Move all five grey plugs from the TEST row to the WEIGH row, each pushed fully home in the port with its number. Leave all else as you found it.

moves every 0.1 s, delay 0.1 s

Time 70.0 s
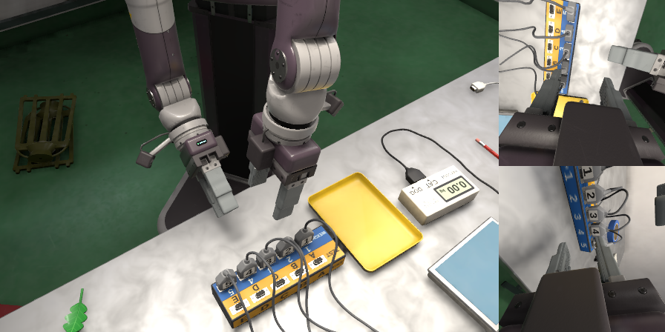C550 R491654353544550426525414457040e458558413 L508633345485599491450500587060e517515384

done
